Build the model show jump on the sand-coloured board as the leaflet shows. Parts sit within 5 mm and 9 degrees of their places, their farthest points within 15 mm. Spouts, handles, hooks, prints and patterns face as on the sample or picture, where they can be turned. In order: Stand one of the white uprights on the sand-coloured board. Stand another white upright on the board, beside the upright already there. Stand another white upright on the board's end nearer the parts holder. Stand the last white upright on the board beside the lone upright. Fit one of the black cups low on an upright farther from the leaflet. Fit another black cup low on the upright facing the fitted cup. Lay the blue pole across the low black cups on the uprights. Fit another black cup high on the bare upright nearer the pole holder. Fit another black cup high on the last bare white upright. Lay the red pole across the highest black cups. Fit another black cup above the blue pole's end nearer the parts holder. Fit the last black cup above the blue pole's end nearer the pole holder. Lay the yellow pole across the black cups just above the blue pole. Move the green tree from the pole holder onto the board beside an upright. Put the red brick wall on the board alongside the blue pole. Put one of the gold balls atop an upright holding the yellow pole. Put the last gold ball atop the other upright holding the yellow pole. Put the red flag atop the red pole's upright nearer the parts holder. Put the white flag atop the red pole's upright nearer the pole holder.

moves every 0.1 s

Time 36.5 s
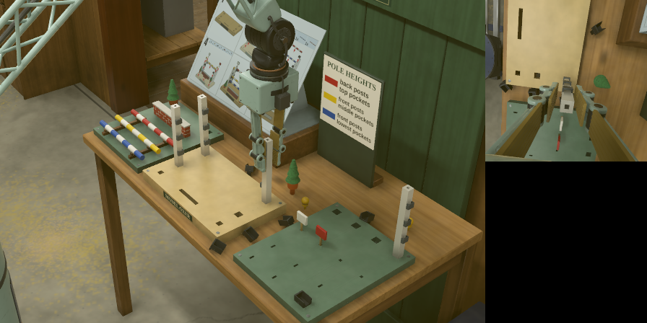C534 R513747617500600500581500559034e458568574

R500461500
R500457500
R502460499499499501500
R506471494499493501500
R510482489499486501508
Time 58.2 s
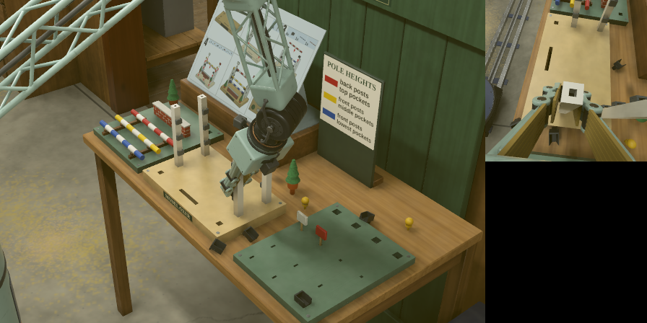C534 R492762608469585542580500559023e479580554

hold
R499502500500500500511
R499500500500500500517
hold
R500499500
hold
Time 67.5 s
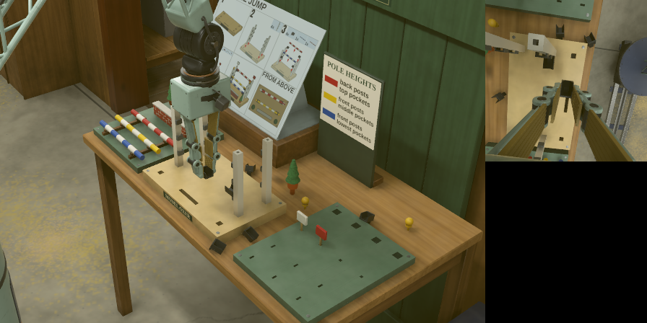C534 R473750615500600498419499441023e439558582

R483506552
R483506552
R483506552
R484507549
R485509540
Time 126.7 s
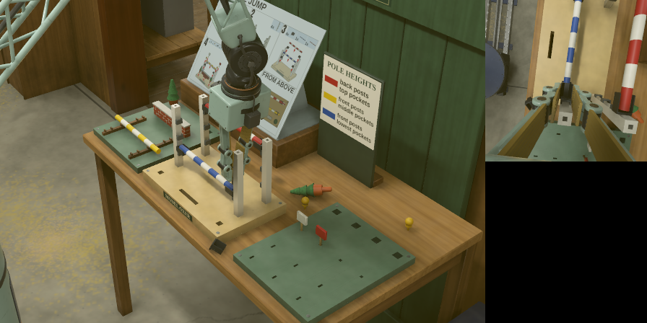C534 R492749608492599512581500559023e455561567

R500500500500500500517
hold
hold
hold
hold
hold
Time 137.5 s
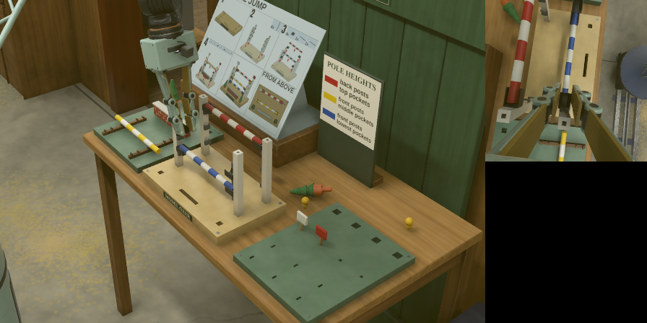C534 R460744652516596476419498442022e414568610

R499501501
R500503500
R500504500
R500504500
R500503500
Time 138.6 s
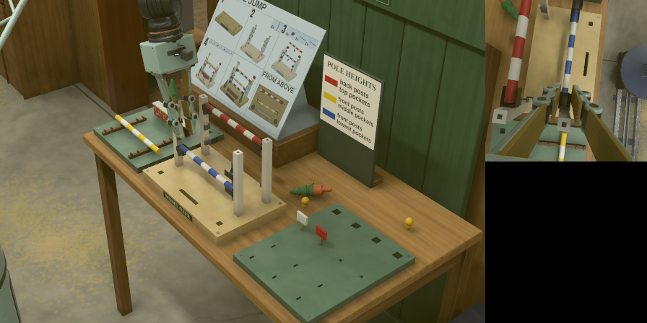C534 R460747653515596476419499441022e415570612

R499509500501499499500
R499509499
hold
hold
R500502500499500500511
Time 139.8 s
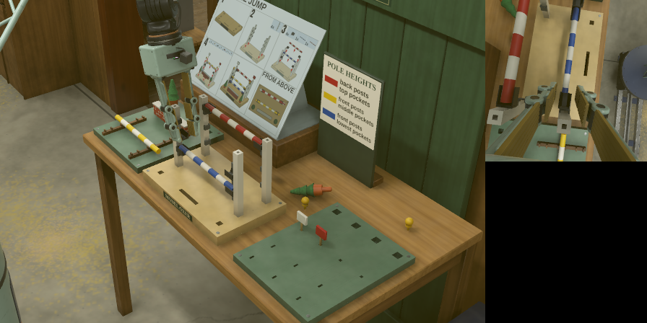C534 R459749652516596477419499441040e415571612

R501488498
R505483492
R507482487
R499487481
R486493476500500500494
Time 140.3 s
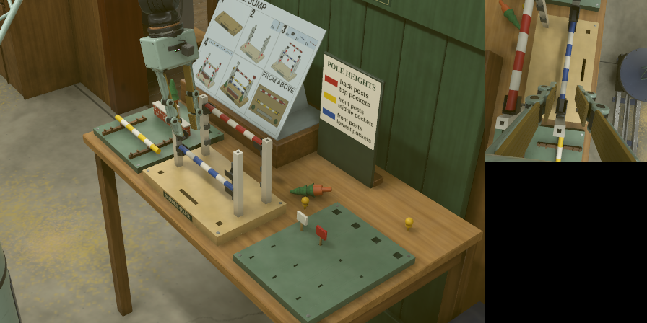C534 R460741647516596477419499441040e414563606

R475498474
R468500477
R466505491500501501500
R468510507501501503500
R472514524503500504500
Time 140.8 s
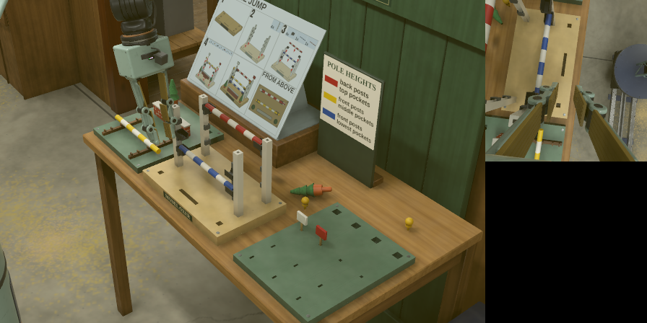C534 R444742640516597479419501441034e406558605

R475517537504500504500
R478518544504500505500
R482519546505500505500
R484518546506501504500
R484518547506500504500
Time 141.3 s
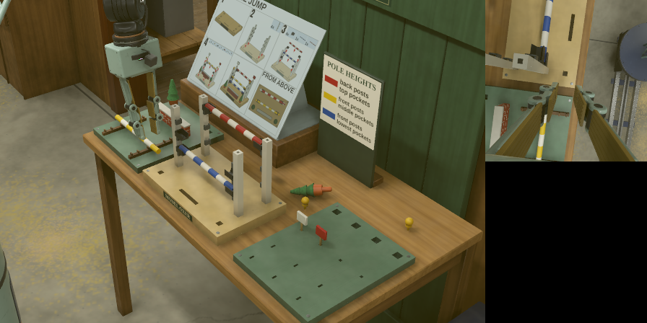C534 R433752662510598486419500441034e402568616

R483518547506500505500
R484517547507500504500
R484518547507500504500
R484518546507500504500
R486516542507500504500
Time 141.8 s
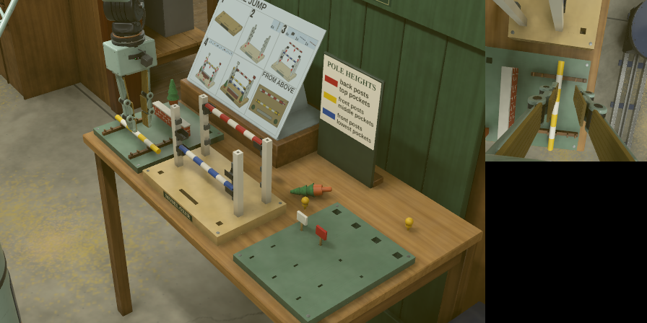C534 R424761687503600493419499441034e399581627

R488513536506500503500
R491509527505500502500
R494507517504499502500
hold
R500501503
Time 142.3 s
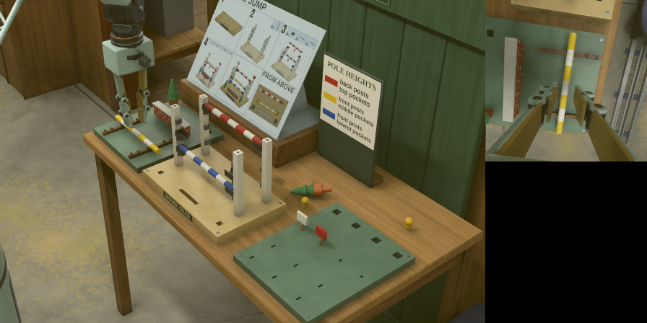C534 R420766699500600498419499441034e398588631

hold
hold
R500506500
R500513500
R500520501
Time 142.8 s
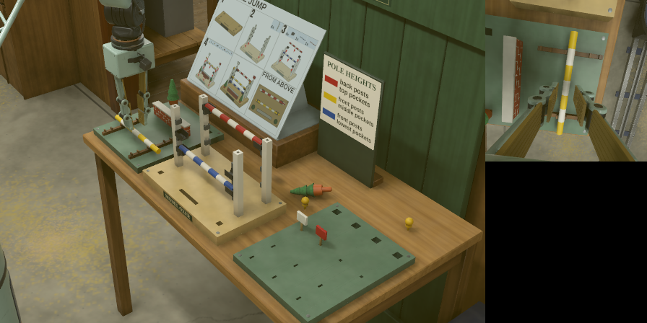C534 R420768699500600500419499441034e399589632

R499522501
R499518500
R500513500
R500506500
hold
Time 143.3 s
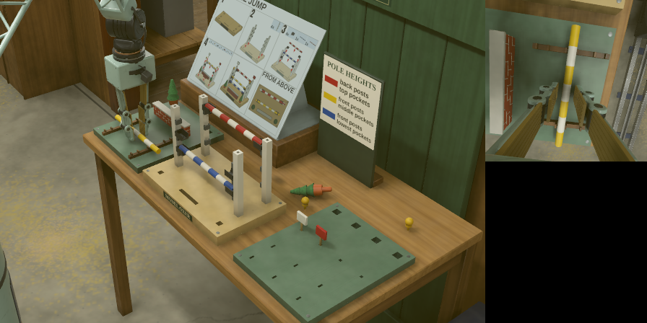C534 R420777699500600499419499441034e400596635

R500499500501500500500
R500499500501500500466
hold
R500500500
hold
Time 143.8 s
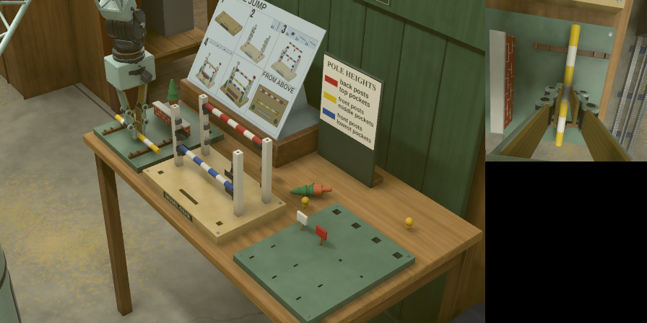C534 R420777699500600500419500441014e400595635

hold
hold
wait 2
R500495500
R500488500
R501481498
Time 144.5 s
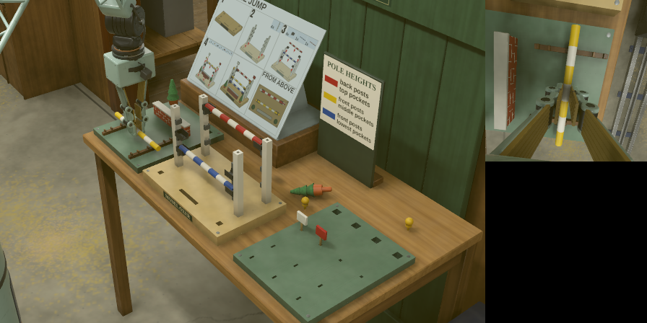C534 R420773699500600501419500441014e399593634

R502478493
R506477481
R510476468
R513477459
R515477456
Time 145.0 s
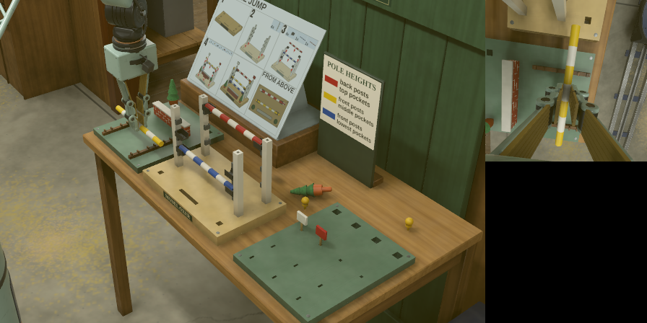C534 R425760684500600502419501441014e402578624

R515477455
R515477455
R517478455
R521479456
R526482458
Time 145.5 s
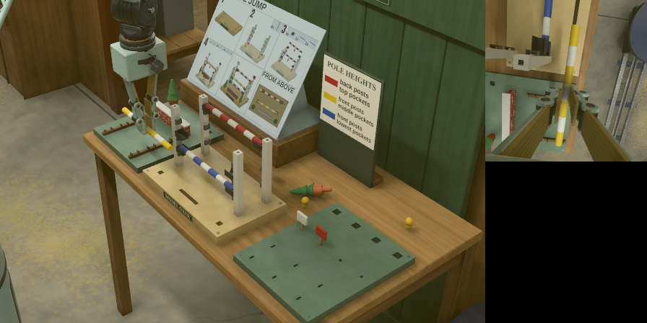C534 R434748660500600502419501441014e408562608

R530483460
R533485462
R536487464
R538489466
R540489467
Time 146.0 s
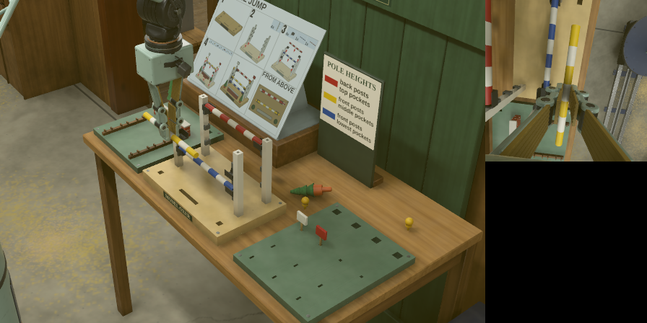C534 R453741639499600502419500441014e420553592

R539490468
R536493471
R528503479
R519513487
R511517495
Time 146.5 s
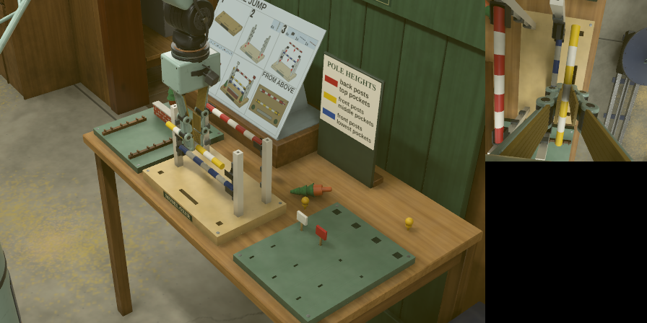C534 R468742627498600501419499441014e430553583

R505515499
R501508501
hold
hold
hold
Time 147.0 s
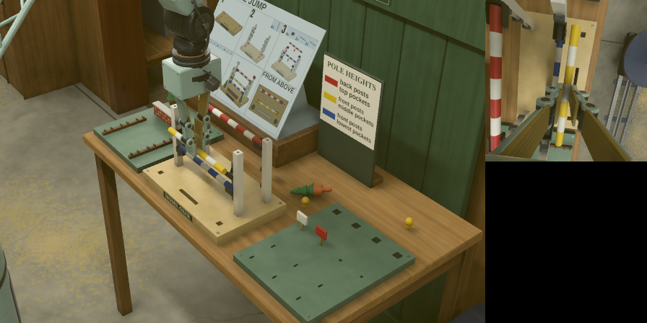C534 R468745628500600500419500441014e432556585

R503502502
R506502505
R509502507
R510501507
R509502507
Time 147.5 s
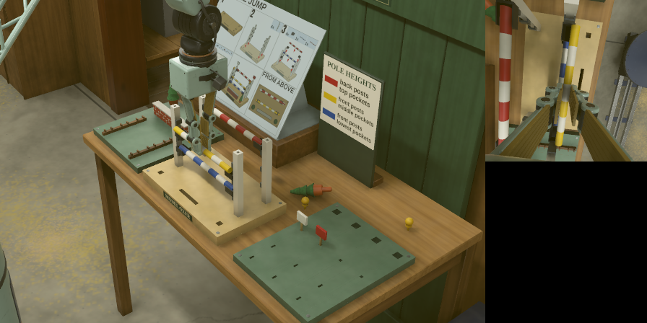C534 R472746630499600500419499441014e434558586

R508504507
R505506504
R502507501
R501506500
R500505500
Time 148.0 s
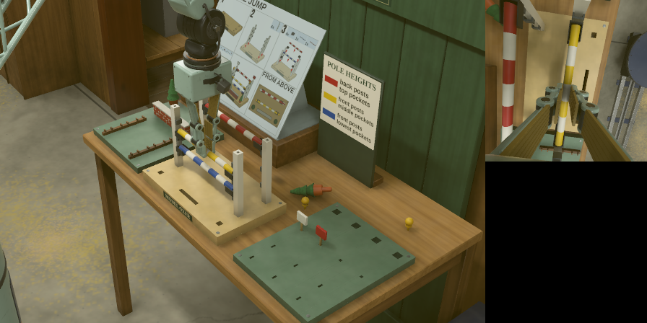C534 R474749632499600500419500441014e436561588

hold
hold
R500500500
hold
R500500500500500500512
hold
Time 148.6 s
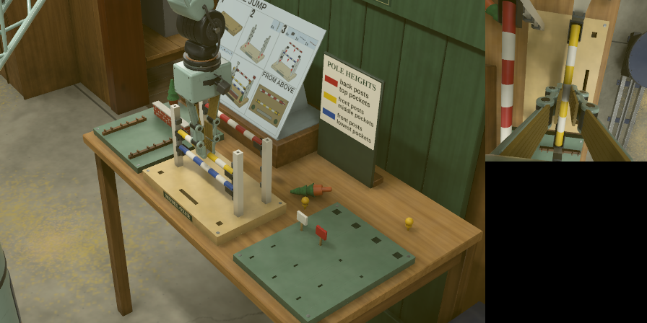C534 R474749632500600501419500441014e436561588

hold
hold
hold
hold
R500500500500500500506
hold
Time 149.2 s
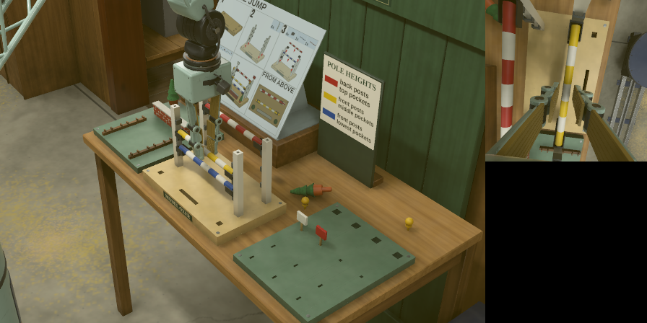C534 R474749632500600501419500441032e436561588

hold
hold
R500493500
R500484501
R499471505500501501500
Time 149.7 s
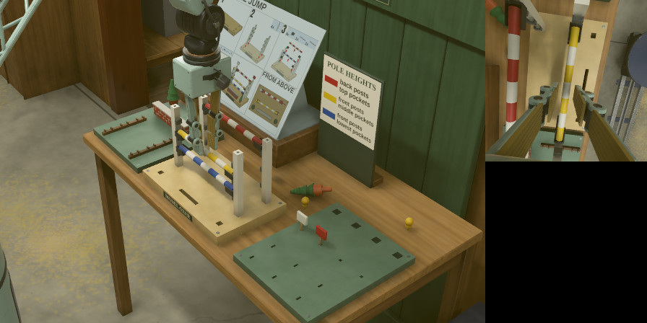C534 R474744632500600501419500441032e435559587

R497462511500502501528
R494458521501503501500
R491459531502504502500
R490465539503505503500
R488471543503506503500
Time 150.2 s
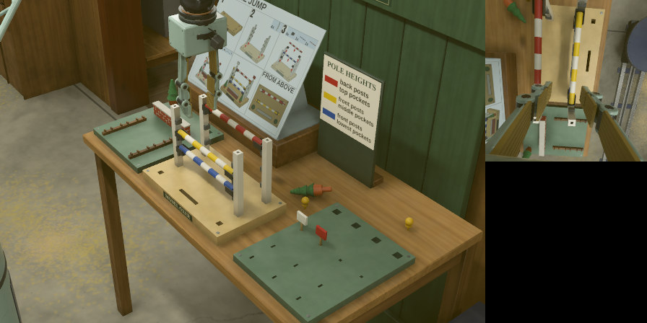C534 R470723648497600504415500447060e425550583

R486483548504507503500
R485496552505507503500
R486509552505507503500
R485515551506507503500
R486521551506507502500
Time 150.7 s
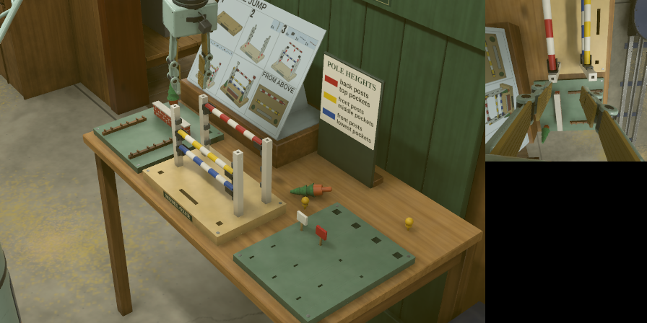C534 R463724675494599511409499459060e421556594

R486523550506507502500
R486524550507507502500
R486525549507507502500
R486524549507507501500
R486524549507507501500
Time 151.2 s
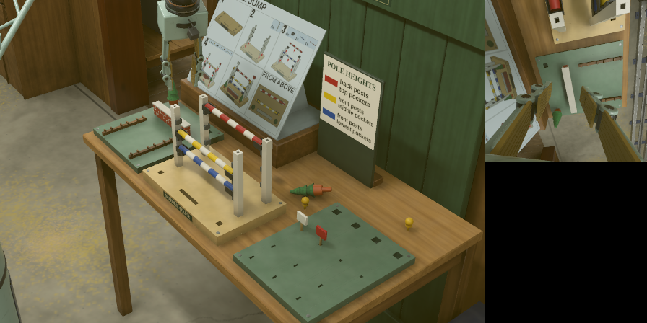C534 R455736702493598519404499471060e420571610

R486524549507507501500
R486525549507507501500
R486525549507507501500
R486524549508507501500
R487522545507507500500
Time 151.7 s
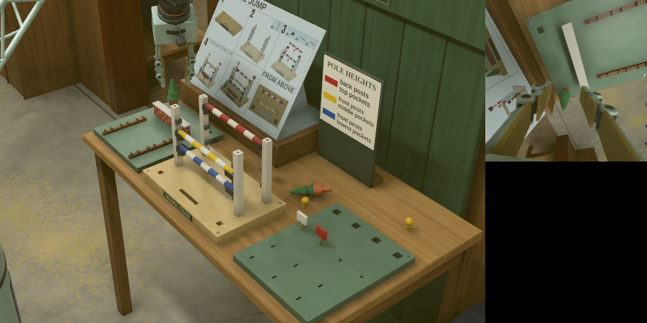C534 R448749728494596528401499484060e416587624

R489519539506506500500
R492514528505504500500
R496509517505503500500
R498504508
hold
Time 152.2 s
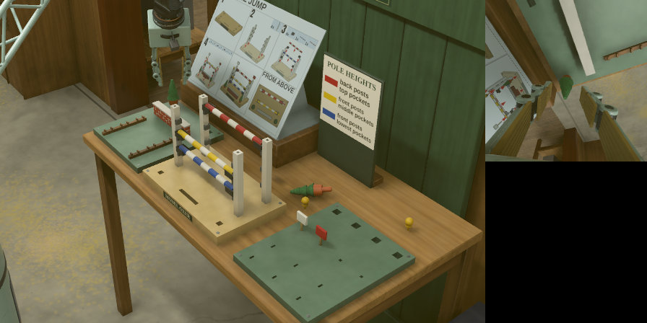C534 R445754739496594533401499489060e413596630

hold
hold
R500507502
R499515505
R498527510
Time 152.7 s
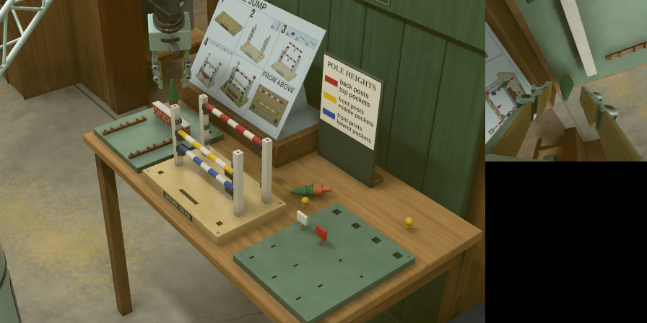C534 R445758741496594534401499489060e414598631

R497534513
R498534512
R499527510
R499518507
R499512505
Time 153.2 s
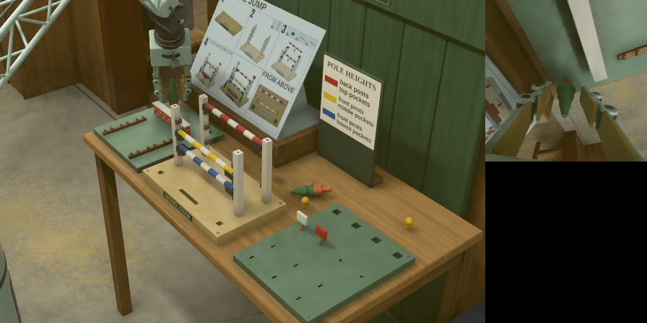C534 R444773746496594533401499489060e414613638

R500507501
hold
hold
R500499501500500500460
R500500501500500500460
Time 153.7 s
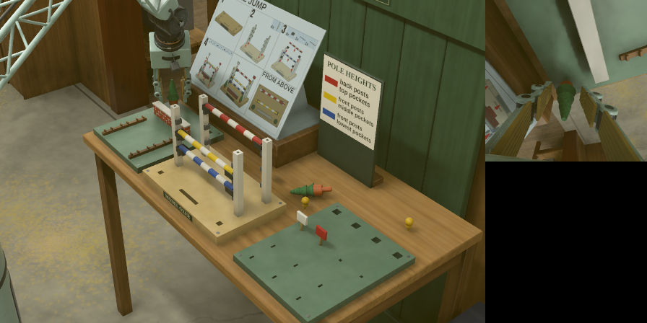C534 R444774747496594534401499489058e414614638

R500500500500500500460
R500500500500500500460
R500500500500500500461
hold
hold
hold
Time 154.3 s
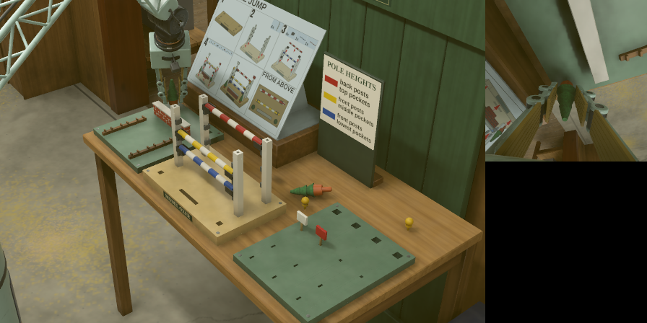C534 R444774747496594534401499489036e414614638

R500494500
R500487500
R500480499
R499478498
R495474492499504500500
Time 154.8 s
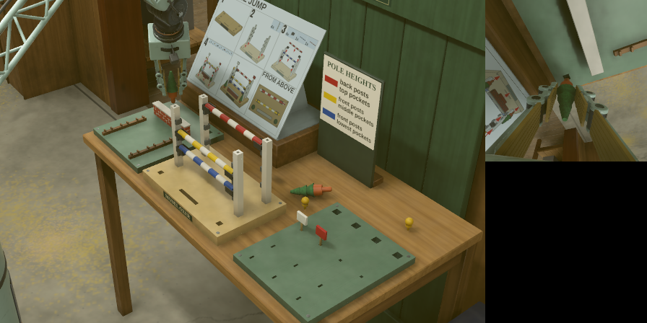C534 R444765746496594534400500490036e413608636

R489469484499509500500
R482464474499515500500
R478463466499519500500
R481472466498518500500
R488483469497517501500
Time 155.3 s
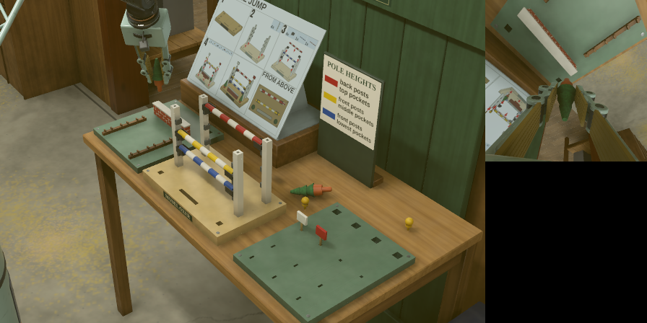C534 R435748731507593536402500520036e403583627

R493491471497517501500
R494491471498516501500
R497495473498515500500
R501502474497515500500
R502503474498515500500
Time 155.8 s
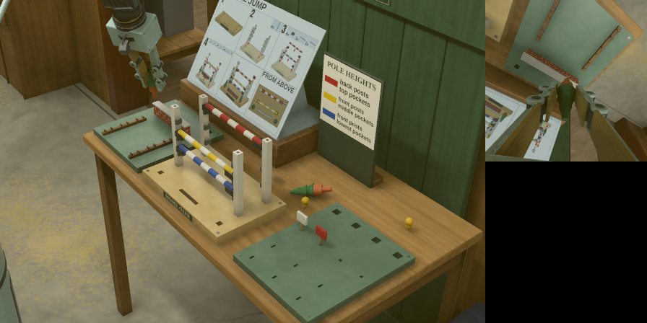C534 R433745715516594531412499548036e397573621

R502502474499514500500
R502503475499514500500
R503505475498514500500
R504505474498515500500
R504505474499515500500
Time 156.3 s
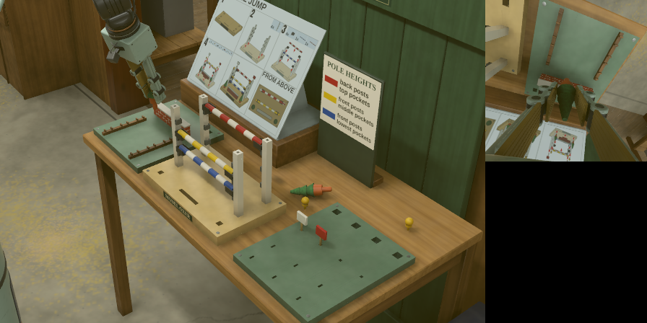C534 R435747701523594526428498570036e395569619

R503506474499515500500
R503506471499516500500
R504507466499519499500
R505508463499520500500
R505509461499522500500
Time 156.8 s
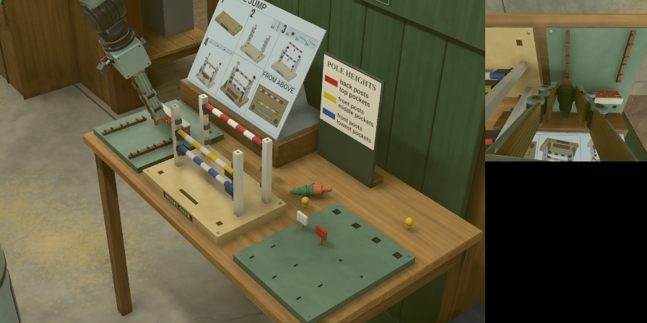C534 R437751684529594517455497589036e395567617

R507510453498526500500
R507511446498530500500
R507511445498530500500
R507512450498527500500
R505514461498521500500
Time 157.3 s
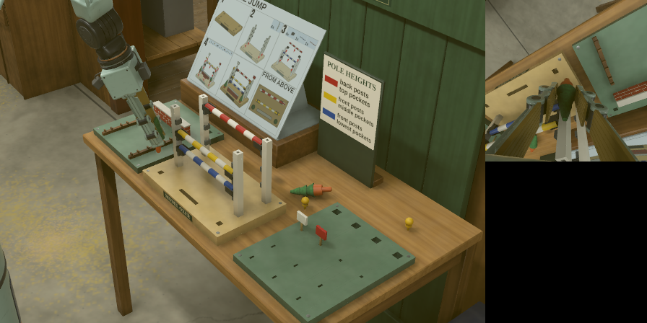C534 R440756657534594501504497600036e397566616

R504517473498515500500
R502518485498509500500
R500516495
R499509500
hold
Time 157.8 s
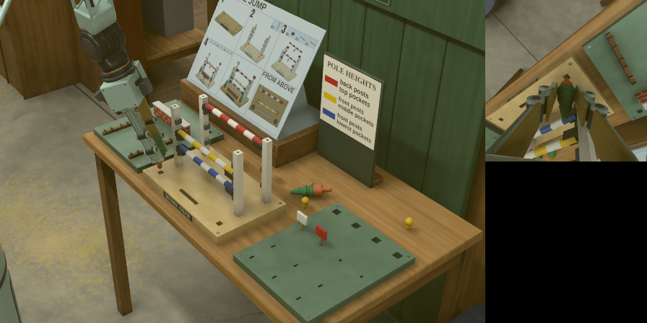C534 R440764651534594495515499599036e399572620

hold
hold
R501503499
R501506499501500499500
R501508500
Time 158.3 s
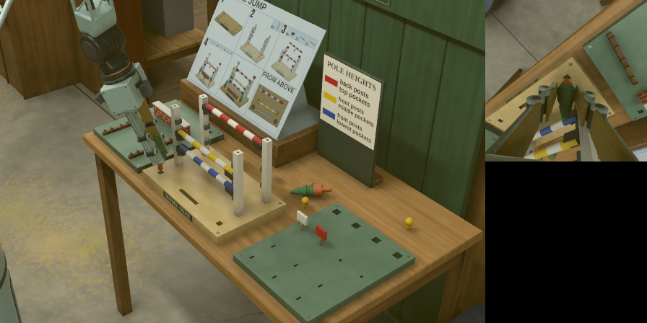C534 R441765651534594496515498599036e400573621

R500507500
R500506500
R500505500
R500504500
R500504500
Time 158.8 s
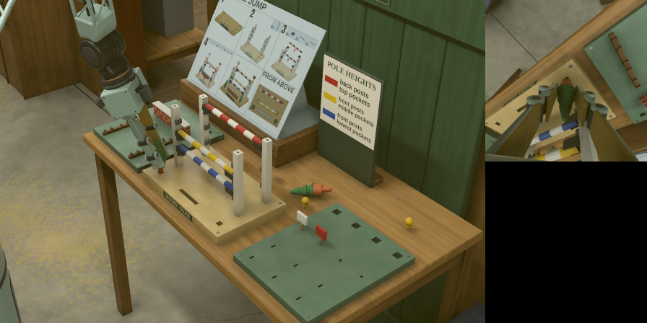C534 R441768651534594497515498599036e400576622

hold
hold
hold
R500504500
R500506500
R500509500
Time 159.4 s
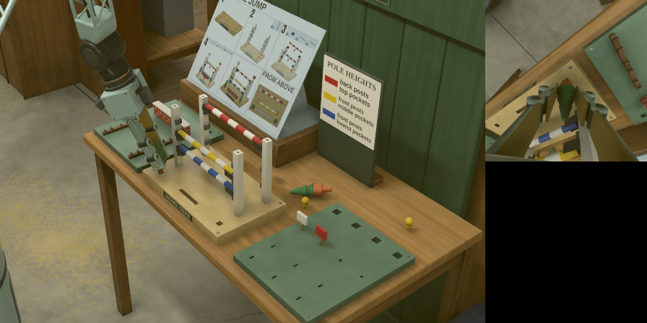C534 R441770651534594497515498599036e401577623

R500510500
R500511500
R500510500
R500510500
R500509500
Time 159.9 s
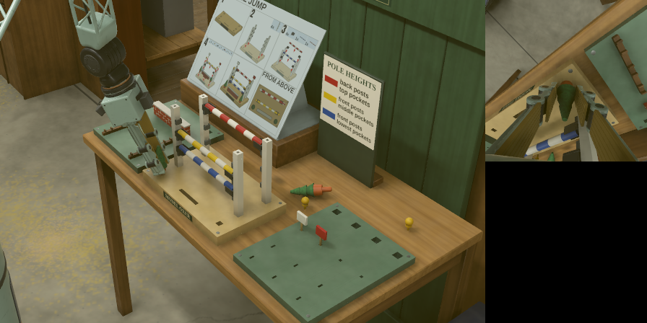C534 R441774651534594496515498599036e401580625

hold
hold
R500505499500500501513
R500503499
R500502499500500500500
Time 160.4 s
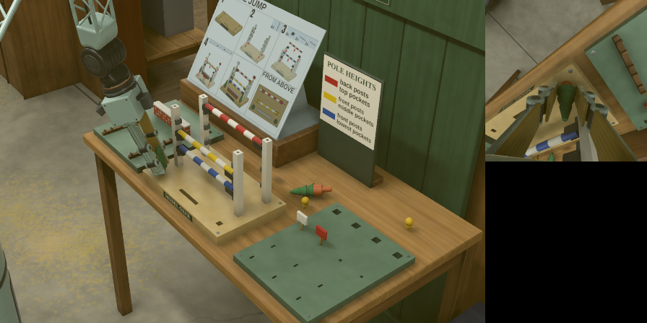C534 R441774651534594496515498599042e401580625

R500500500500500500518
hold
hold
hold
R498494500
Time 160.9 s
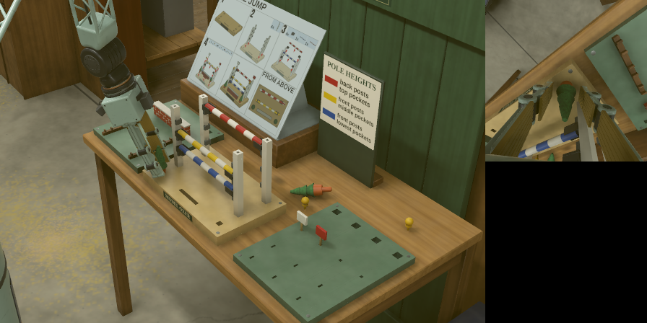C534 R441774651534594496515498599055e401580625

R495486500
R491475500
R488467501
R486465503
R485470507499502501500
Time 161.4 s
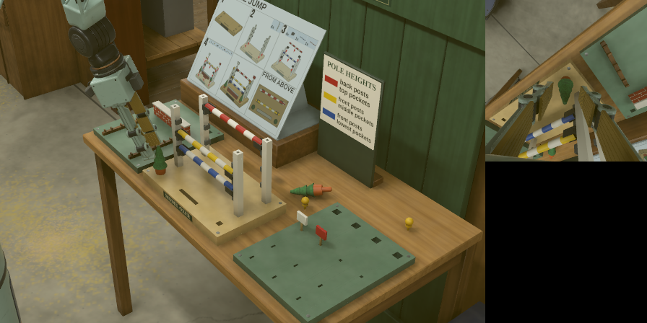C534 R435758652534594497515497599055e395568619

R483482516499505502500
R481493526500508504489
R484501536500511505500
R489503541501514506500
R498505545502515507500
